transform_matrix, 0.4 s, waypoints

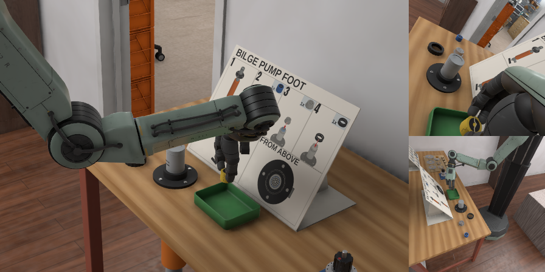R 475 -384 109, 4 3 -100, 88 48 5, 23, tips 19 35 149, 31 77 150, 8 77 149, -13 52 67. Base. Camera -750 -735 918, 82 28 -50, 33 -94 3
matrix: -0.482 0.875 0.043 0.475 0.876 0.481 0.032 -0.384 0.007 0.053 -0.999 0.109; gripper: 0.023; thumb: 0.019 0.035 0.149; index: 0.031 0.077 0.150; middle: 0.008 0.077 0.149; ring: -0.013 0.052 0.067
base: 0.000 0.000 0.000

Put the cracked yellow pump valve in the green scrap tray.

matrix: -0.512 0.858 0.039 0.473 0.859 0.511 0.025 -0.387 0.002 0.046 -0.999 0.076; gripper: 0.008; thumb: 0.020 0.047 0.146; index: 0.030 0.070 0.148; middle: 0.008 0.073 0.148
